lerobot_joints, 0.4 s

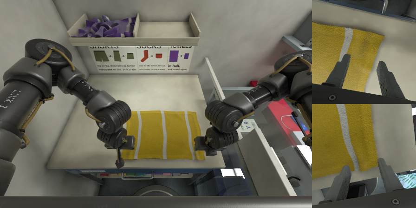R joints 88 26 -125 137 -68 -35 19, 342 -217 221, 14 0 -99, -2 -100 0, 48. L joints 90 10 -126 133 -66 -31 27, 348 143 221, 15 -1 -99, 2 100 0, 48. Torso joints 803. Base. Head 0 52. Camera 125 0 831, 62 0 -78, 0 -100 0
{"right_j1.pos": 87.7, "right_j2.pos": 25.8, "right_j3.pos": -124.7, "right_j4.pos": 137.5, "right_j5.pos": -68.3, "right_j6.pos": -34.8, "right_j7.pos": 18.7, "right_grip.pos": 44, "left_j1.pos": 90.3, "left_j2.pos": 10.3, "left_j3.pos": -125.8, "left_j4.pos": 132.7, "left_j5.pos": -66.0, "left_j6.pos": -30.9, "left_j7.pos": 27.2, "left_grip.pos": 44, "t1.pos": 802.6, "forward.pos": 0.0, "left.pos": 0.0, "turn_left.pos": 0.0, "pan.pos": 0.0, "tilt.pos": 51.6}

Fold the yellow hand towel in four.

{"right_j1.pos": 88.3, "right_j2.pos": 25.6, "right_j3.pos": -124.1, "right_j4.pos": 136.3, "right_j5.pos": -68.0, "right_j6.pos": -33.3, "right_j7.pos": 17.6, "right_grip.pos": 44, "left_j1.pos": 90.6, "left_j2.pos": 9.9, "left_j3.pos": -125.6, "left_j4.pos": 132.3, "left_j5.pos": -65.6, "left_j6.pos": -29.6, "left_j7.pos": 27.0, "left_grip.pos": 44, "t1.pos": 801.4, "forward.pos": 0.0, "left.pos": 0.0, "turn_left.pos": 0.0, "pan.pos": 0.0, "tilt.pos": 51.5}
